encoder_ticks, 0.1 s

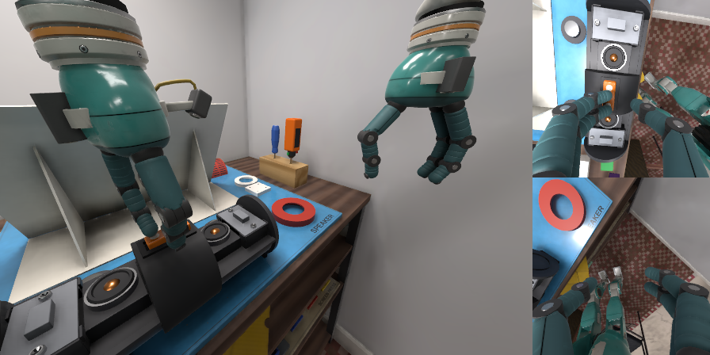R joints 84 75 -71 113 -83 87 -20, 415 -254 986, -1 0 -100, -23 -97 0, 66, tips 0 -42 145, 12 41 147, -12 41 147. L joints 76 44 -58 117 82 -96 124, 375 66 954, 4 -7 -100, -78 -63 1, 25, tips 0 22 146, 12 -21 147, -12 -20 147. Torso joints 486. Base. Head -9 23. Camera 200 -15 1079, 91 -15 -39, -16 -99 0
3005,2896,1246,3329,1101,3035,1821,66,0,-42,145,12,41,147,-12,41,147,2915,2550,1382,3379,2977,958,3463,25,0,22,146,12,-21,147,-12,-20,147,486,0,0,2048,1941,2308

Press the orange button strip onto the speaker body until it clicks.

3005,2896,1246,3329,1101,3035,1821,66,0,-43,145,12,41,147,-12,41,147,2913,2550,1381,3378,2974,959,3462,26,0,21,146,12,-20,147,-12,-21,147,486,0,0,2048,1941,2308
